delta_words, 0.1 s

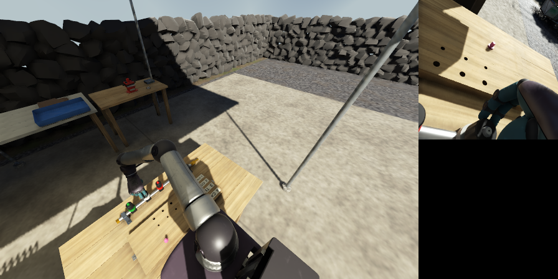R -393 810 404, 2 100 1, 49 0 -87, 27, tips 15 24 124, 24 66 125, 6 66 125, -10 43 56, -22 41 51. Base. Camera 887, 0 68 74, 100 0 0

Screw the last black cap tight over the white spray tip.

R right 1 down 2 close 15t501517496i499491497m501493498r500500500l500500500 B500500500
